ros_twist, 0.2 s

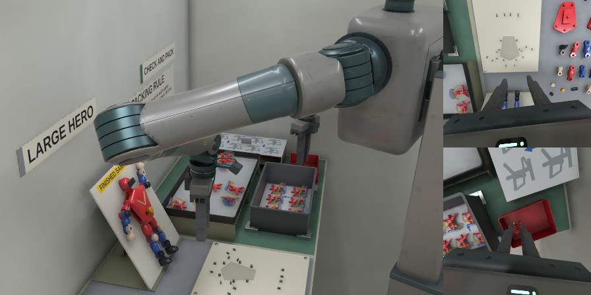R 443 -435 73, 0 0 -100, -9 -100 0, 21. L 394 258 153, 0 0 -100, -47 88 0, 54. Base. Camera -278 1175 907, 51 -75 -41, -82 -57 2

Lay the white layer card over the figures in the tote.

right_twist: {linear: {x: 0.224, y: 0.002, z: 0.100}, angular: {x: 0.00, y: -0.01, z: 0.47}}
right_gripper: {position: 0.021}
left_twist: {linear: {x: 0.000, y: 0.000, z: 0.000}, angular: {x: 0.00, y: 0.00, z: 0.00}}
left_gripper: {position: 0.054}
cmd_vel: {linear: {x: 0.000, y: 0.000}, angular: {z: 0.00}}
